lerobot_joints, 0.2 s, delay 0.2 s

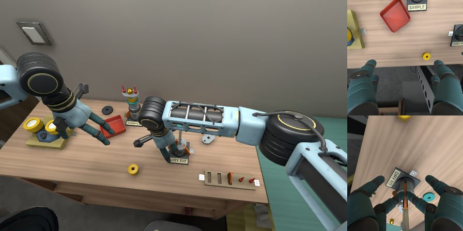R joints 72 -3 -94 82 67 -91 51, 397 80 935, 9 -12 -99, 82 58 0, 81, tips 18 -49 131, 19 49 131, -19 8 128, -19 -7 128. L joints 104 88 -103 134 91 -90 136, 341 311 1059, 0 0 -100, 0 -100 0, 112, tips 19 66 131, 19 -66 131, -19 -66 131, -19 66 131. Torso joints 789. Base. Camera 127 14 1482, 60 9 -79, 15 -99 0
{"right_j1.pos": 71.6, "right_j2.pos": -2.7, "right_j3.pos": -93.7, "right_j4.pos": 82.0, "right_j5.pos": 66.5, "right_j6.pos": -91.2, "right_j7.pos": 51.0, "right_grip.pos": 73, "right_thumb_x.pos": 18.4, "right_thumb_y.pos": -48.8, "right_thumb_z.pos": 131.0, "right_index_x.pos": 18.6, "right_index_y.pos": 48.6, "right_index_z.pos": 131.0, "right_middle_x.pos": -18.6, "right_middle_y.pos": 7.8, "right_middle_z.pos": 127.6, "right_ring_x.pos": -18.6, "right_ring_y.pos": -7.3, "right_ring_z.pos": 127.9, "left_j1.pos": 103.8, "left_j2.pos": 88.0, "left_j3.pos": -103.2, "left_j4.pos": 134.4, "left_j5.pos": 90.7, "left_j6.pos": -90.1, "left_j7.pos": 136.3, "left_grip.pos": 100, "left_thumb_x.pos": 18.6, "left_thumb_y.pos": 66.1, "left_thumb_z.pos": 131.0, "left_index_x.pos": 18.6, "left_index_y.pos": -66.1, "left_index_z.pos": 131.0, "left_middle_x.pos": -18.6, "left_middle_y.pos": -66.1, "left_middle_z.pos": 131.0, "left_ring_x.pos": -18.6, "left_ring_y.pos": 66.1, "left_ring_z.pos": 131.0, "t1.pos": 789.1, "forward.pos": 0.0, "left.pos": 0.0, "turn_left.pos": 0.0}

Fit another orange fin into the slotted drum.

{"right_j1.pos": 72.0, "right_j2.pos": -2.5, "right_j3.pos": -93.4, "right_j4.pos": 82.5, "right_j5.pos": 66.8, "right_j6.pos": -91.6, "right_j7.pos": 51.0, "right_grip.pos": 73, "right_thumb_x.pos": 18.5, "right_thumb_y.pos": -49.0, "right_thumb_z.pos": 131.0, "right_index_x.pos": 18.6, "right_index_y.pos": 47.9, "right_index_z.pos": 131.2, "right_middle_x.pos": -18.6, "right_middle_y.pos": -7.8, "right_middle_z.pos": 119.1, "right_ring_x.pos": -18.6, "right_ring_y.pos": 8.1, "right_ring_z.pos": 119.5, "left_j1.pos": 103.8, "left_j2.pos": 88.1, "left_j3.pos": -103.2, "left_j4.pos": 134.4, "left_j5.pos": 90.7, "left_j6.pos": -90.1, "left_j7.pos": 136.3, "left_grip.pos": 100, "left_thumb_x.pos": 18.6, "left_thumb_y.pos": 66.1, "left_thumb_z.pos": 131.0, "left_index_x.pos": 18.6, "left_index_y.pos": -66.1, "left_index_z.pos": 131.0, "left_middle_x.pos": -18.6, "left_middle_y.pos": -66.1, "left_middle_z.pos": 131.0, "left_ring_x.pos": -18.6, "left_ring_y.pos": 66.1, "left_ring_z.pos": 131.0, "t1.pos": 789.1, "forward.pos": -0.1, "left.pos": 0.0, "turn_left.pos": 0.0}
